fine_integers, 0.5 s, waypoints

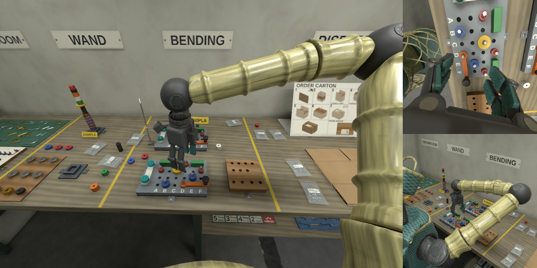R 516 -9 938, 1 0 -100, 85 -53 1, 70. Base. Head -9 37. Camera 136 -13 1324, 79 -12 -60, -15 -99 0
51603,-924,93802,27444,15157,91,7005,0,0,0,-1501,6443

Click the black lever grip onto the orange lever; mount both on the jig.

53611,3538,95421,28804,12477,73,7007,-3,0,1,-1499,6443
